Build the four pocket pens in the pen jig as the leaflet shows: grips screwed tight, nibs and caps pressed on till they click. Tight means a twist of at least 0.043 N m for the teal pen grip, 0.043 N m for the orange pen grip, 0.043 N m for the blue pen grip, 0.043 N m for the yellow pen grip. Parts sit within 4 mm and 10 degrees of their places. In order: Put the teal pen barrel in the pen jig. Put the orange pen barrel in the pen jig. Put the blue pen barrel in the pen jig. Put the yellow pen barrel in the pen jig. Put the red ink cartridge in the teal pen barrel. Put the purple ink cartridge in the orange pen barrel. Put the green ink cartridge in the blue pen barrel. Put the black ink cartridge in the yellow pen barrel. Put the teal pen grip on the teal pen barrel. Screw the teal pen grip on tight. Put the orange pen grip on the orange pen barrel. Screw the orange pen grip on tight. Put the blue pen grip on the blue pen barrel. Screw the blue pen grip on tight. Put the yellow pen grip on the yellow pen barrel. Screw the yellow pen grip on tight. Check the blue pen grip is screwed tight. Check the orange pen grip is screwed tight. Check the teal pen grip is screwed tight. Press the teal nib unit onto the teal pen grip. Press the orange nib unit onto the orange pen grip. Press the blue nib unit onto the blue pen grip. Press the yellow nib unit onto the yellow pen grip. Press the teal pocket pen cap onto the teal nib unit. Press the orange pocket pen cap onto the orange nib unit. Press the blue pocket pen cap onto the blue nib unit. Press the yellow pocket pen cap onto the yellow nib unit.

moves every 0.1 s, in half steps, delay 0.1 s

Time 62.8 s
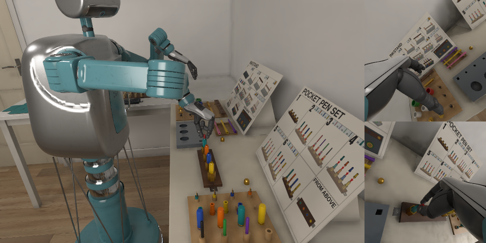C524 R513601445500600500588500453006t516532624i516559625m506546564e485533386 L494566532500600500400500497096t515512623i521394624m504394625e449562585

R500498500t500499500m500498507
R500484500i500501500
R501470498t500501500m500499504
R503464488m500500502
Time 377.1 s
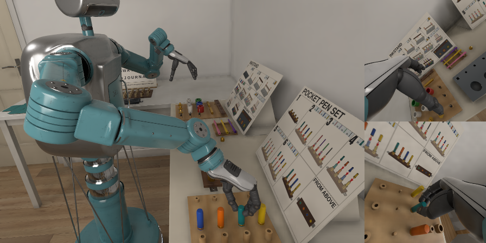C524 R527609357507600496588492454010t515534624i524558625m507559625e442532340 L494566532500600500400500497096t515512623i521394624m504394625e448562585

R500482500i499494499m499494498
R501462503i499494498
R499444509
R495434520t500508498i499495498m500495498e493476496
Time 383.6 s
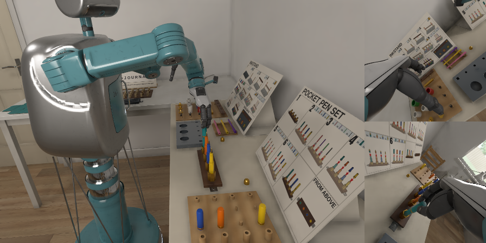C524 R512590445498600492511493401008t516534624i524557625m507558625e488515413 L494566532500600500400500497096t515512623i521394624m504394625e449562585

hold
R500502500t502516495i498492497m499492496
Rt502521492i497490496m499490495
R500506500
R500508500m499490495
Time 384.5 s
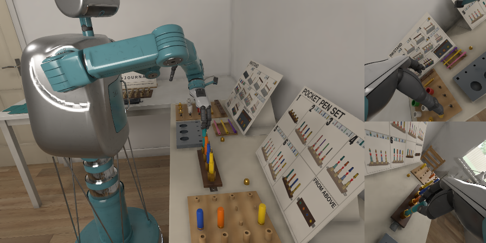C524 R513591445499600492511492401007t516535623i523557625m505558624e488516414 L494566532500600500400500497096t515512623i521394624m504394625e449562585

hold
hold
R500510500
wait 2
R498504499t501515495i499492497m500492497
R498498499t500505499i500497499m500497499
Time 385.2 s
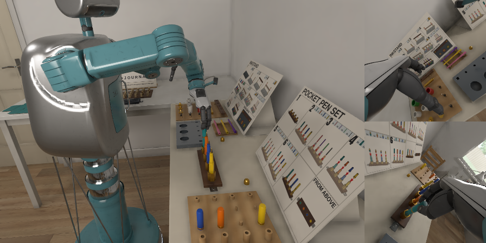C524 R513591445499600492511492401007t516535623i523557625m505558624e488516413 L494566532500600500400500497096t515512623i521394624m504394625e449562585

R500500500t500499500i500501500m500501500
Rt500499500i499502500m500501500
Rt500499500i499502500m500502500
R500498500t500498500i500502500m500502500
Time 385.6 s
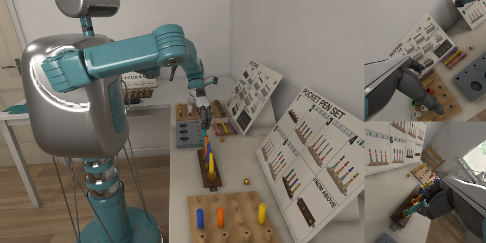C524 R512591445499600492511492401011t516533624i523559625m505560625e488516413 L494566532500600500400500497096t515512623i521394624m504394625e449562585

R500482500t500495500i500507500m500505500
R501466498t500495500i500508500m501507500
R501462491500496500500i500505500m501504500
R500466479500490500500
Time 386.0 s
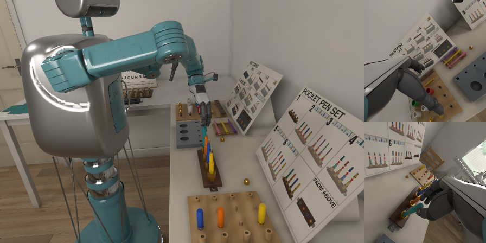C524 R512585444499600492512493401023t516528624i523566625m506566625e487512412 L494566532500600500400500497096t515512623i521394624m504394625e449562585

R500474452500484500500
R503484423501478498500
R503492403501472498500e478468402
R504498394500468500500
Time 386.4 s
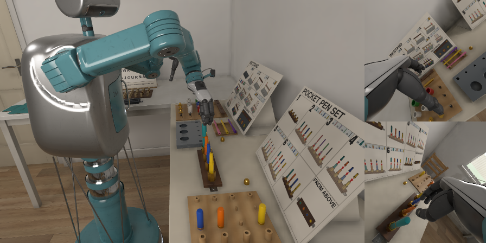C524 R513581429501600493528493404023t516528624i523566625m506566625e484506395 L494566532500600500400500497096t515512623i521394624m504394625e449562585

R503504391500466500500
R503510391500466500500
R503512391500468500500
R502512393500468500500e429526378
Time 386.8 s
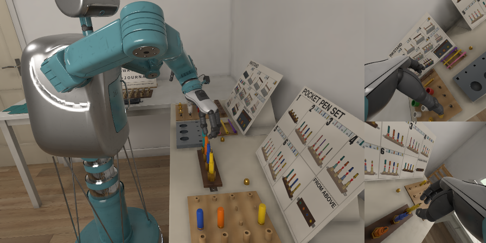C524 R513583406503600494551493414023t516528624i523566625m506566625e474505371 L494566532500600500400500497096t515512623i521394624m504394625e448562585

R502516393498466499500e416556373
R500520392499468497500e402570381
R501520390501468498500e385570399
R503522391500468500500e379560417
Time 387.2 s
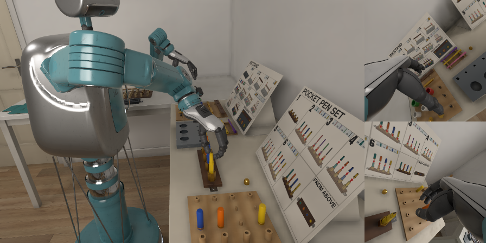C524 R514587382505600495571493430023t516528624i523566625m506566625e452518346 L494566532500600500400500497096t515512623i521394624m504394625e449562585

R504526394499468497500e384554440
R501532399499468497500e395546458
R501536415498472499500
R502536436500478500500
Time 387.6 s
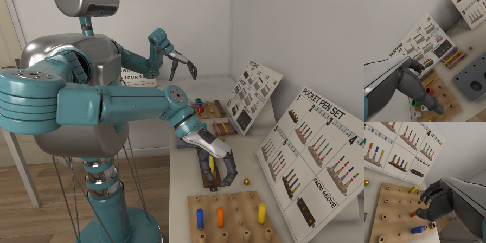C524 R514593361506600496585492448023t516528624i523566625m506566625e431527336 L494566532500600500400500497096t515512623i521394624m504394625e448562585

R501534466501486498500
R500530488
R501518498
hold
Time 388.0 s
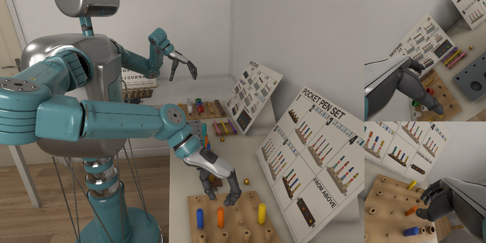C524 R514599357507600497588492453023t516528624i523566625m506566625e428529336 L494566532500600500400500497096t515512623i521394624m504394625e448562585

hold
hold
R500512500
R500524500
R500530500
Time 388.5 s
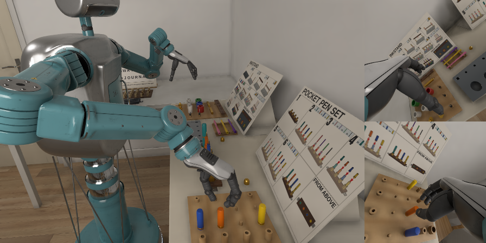C524 R514601356507600496588492453023t516528624i523566625m506566625e429529336 L494566532500600500400500497096t515512623i521394624m504394625e448562585

R500532500t500502500i500498500m500499500
R501528498t500504500i500496500m500496500
R500524500
Rt499503500i500496500m500496500
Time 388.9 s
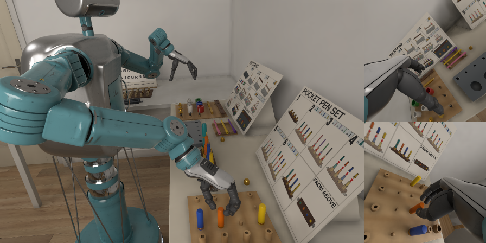C524 R514607356507600497588492453018t516530624i523564625m506564625e431530337 L494566532500600500400500497096t515512623i521394624m504394625e448562585

Rt499503500i500496500m500496500
R500500500i500496500
Rt500503500i500496500m500496500
Rt500498500i500495500m500501500
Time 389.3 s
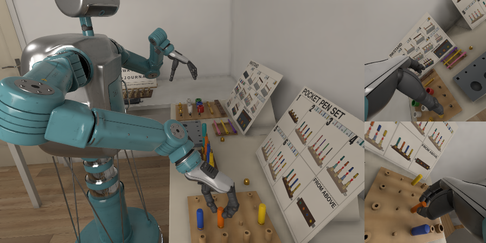C524 R514609356507600496588492453012t515532624i524559625m506560625e432530337 L494566532500600500400500497096t515512623i521394624m504394625e448562585

Rt500501500i500499500m501500500
Rt501506498i500499499m500498499
R500498500t501510498i500499499m500497499
R500484500t501507498
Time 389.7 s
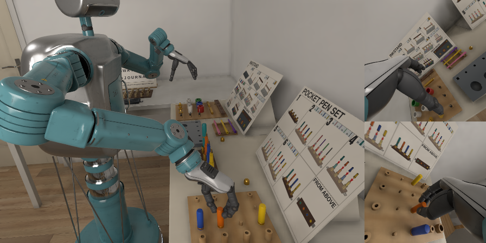C524 R514609356507600496588492453011t515533624i524558625m507560625e432530337 L494566532500600500400500497096t515512623i521394624m504394625e448562585

R500466500i499497499m500497499
R499456502
R499452509t500506499i499496499m499496499
R499450530
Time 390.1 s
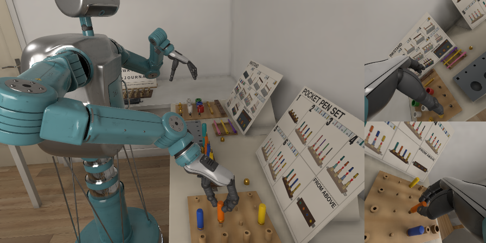C524 R514601357508600497588492453010t515534624i524558625m507560625e428529336 L494566532500600500400500497096t515512623i521394624m504394625e448562585

R500448553
R499446571
R499446582t501508498m500495498
R498448589t501509497i499496499
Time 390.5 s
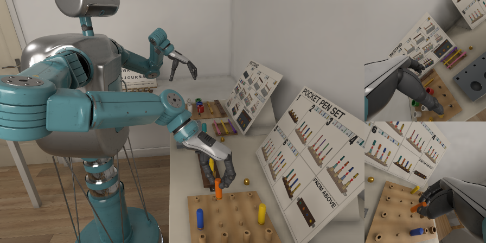C524 R514590369508600496588492453010t515534624i524557625m506559625e434526337 L494566532500600500400500497096t515512623i521394624m504394625e448562585

R498452591t501510497
R499454594t501510497i499495499m500494498
R498456596t501510497i499495498e577462539
R498460596
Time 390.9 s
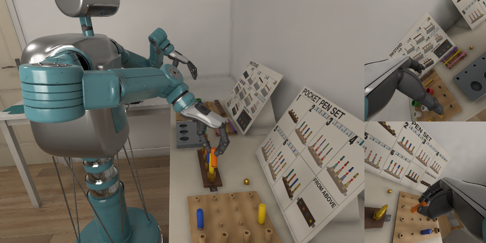C524 R514579389508600497588492453009t515534624i524557626m506559625e449520344 L494566532500600500400500497096t515512623i521394624m504394625e449562585

R498464596m500494497
R497468597
R497472597
R499480598
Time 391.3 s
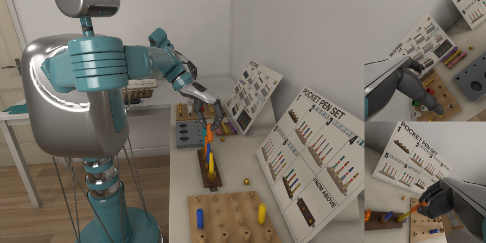C524 R513571410508600496588491453009t515534624i524557625m506559625e466513357 L494566532500600500400500497096t515512623i521394624m504394625e449562585

R499490594
R498508575
R497524554
R497530529
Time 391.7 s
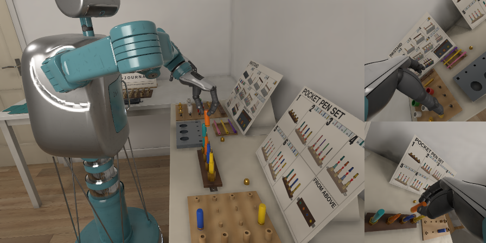C524 R513571429507600496588492453009t515534624i524557625m506559625e477512372 L494566532500600500400500497096t515512623i521394624m504394625e449562585

R501528510e509510512
R502518501e502502504
hold
hold
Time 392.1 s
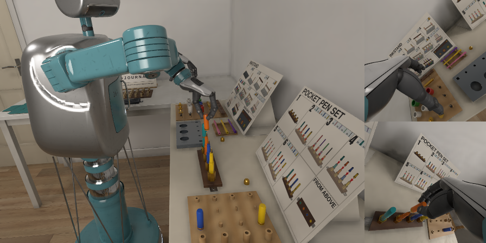C524 R513576431507600496588492453009t515534624i524557625m506559625e478513374 L494566532500600500400500497096t515512623i521394624m504394625e449562585

R500500500
hold
R498504499499500502500
R498508499496500502500
R498512499
R499512502
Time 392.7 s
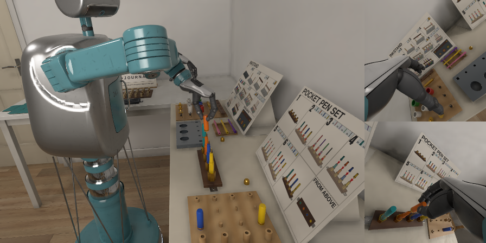C524 R513577431506600495588492453009t515534624i524557625m506559625e479514374 L494566532500600500400500497096t515512623i521394624m504394625e449562585

R499512502
R500512500
R500512500
R500512500
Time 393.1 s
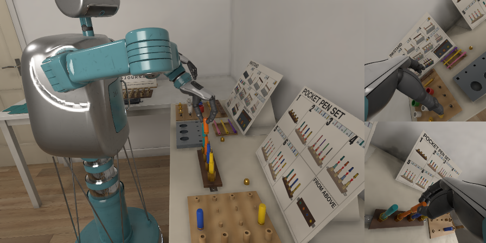C524 R512580431506600495588492453009t515534624i524557625m506559625e479515375 L494566532500600500400500497096t515512623i521394624m504394625e449562585

R500510500
R500510500500502500500
R500508500500514500500t500511497
R500506500500530500500
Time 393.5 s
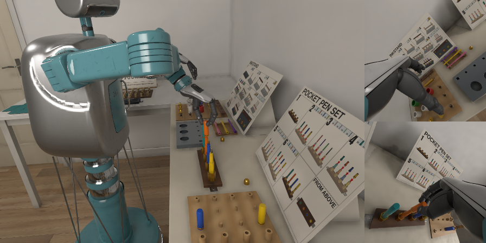C524 R512582431506600495587492452009t515534624i524557625m506559625e480517376 L494566532500600500400500497096t515512623i521394624m504394625e449562585

R502506501500536500500e516496537
R502506501500536500500e514484540
R500506500500536500500e512480544
R500508500499538502500e511482541
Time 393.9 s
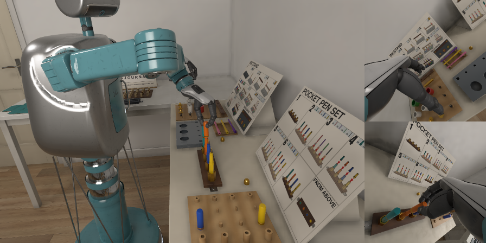C524 R513583431505600494572492431008t514535624i523557625m506559625e483514384 L494566532500600500400500497096t515512623i521394624m504394625e448562585

R500508500499538502500e509482540
R502504501500536500500e507482536
R502502501500536500500e505482535
R500504500500538500500e504482537
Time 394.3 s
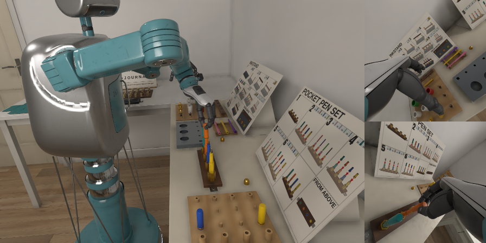C524 R513584431502600493550492413009t514534624i523557625m506559625e485511392 L494566532500600500400500497096t515512623i521394624m504394625e449562585

R500506500500538500500e504486537
R500506500500536500500e503488532
R502506501500536500500
R503508499500534500500
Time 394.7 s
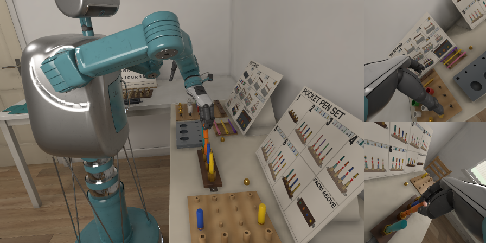C524 R513585431501600492523492403008t513535624i523557625m506559625e486508399 L494566532500600500400500497096t515512623i521394624m504394625e448562585

R500510500500520500500t503510497m500493497
R500500500500490500500
R500498500
hold
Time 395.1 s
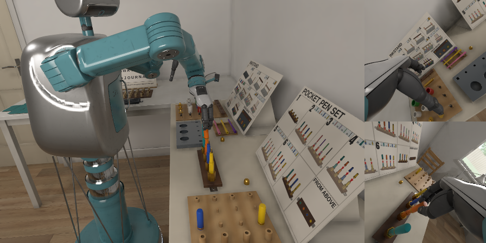C524 R513585431500600492517492402009t514534624i524557625m507559625e486509399 L494566532500600500400500497096t515512623i521394624m504394625e448562585

hold
hold
hold
R500502500500506500500
R502502501500520500500
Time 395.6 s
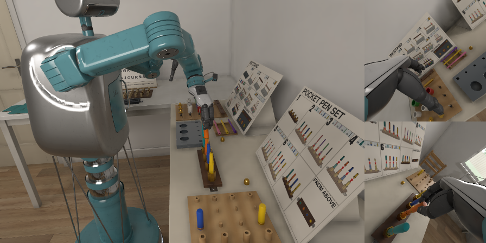C524 R513585431500600492517492402009t515534624i524557625m507559625e486509399 L494566532500600500400500497096t515512623i521394624m504394625e448562585

R502502501500532500500
R500502500500536500500
R500500500500536500500
R502500501500538500500
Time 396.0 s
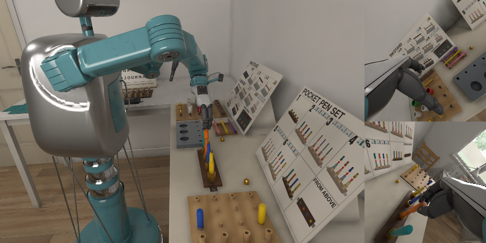C524 R513585431498600493494492400009t515534624i524557625m507559625e487512402 L494566532500600500400500497096t515512623i521394624m504394625e448562585

R502500501500538500500
R501502498500536500500
R501504498500536500500
R501504498500536500500
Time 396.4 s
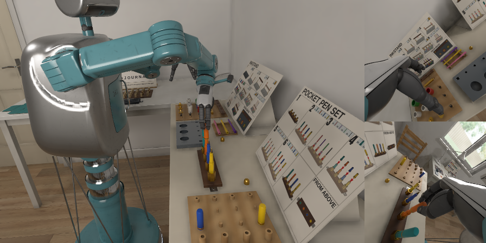C524 R513585431496600493467492406009t515534624i524557625m507559625e488515403 L494566532500600500400500497096t515512623i521394624m504394625e448562585

R500506500500530500500
R500508500500516500500
R500508500
R500508500
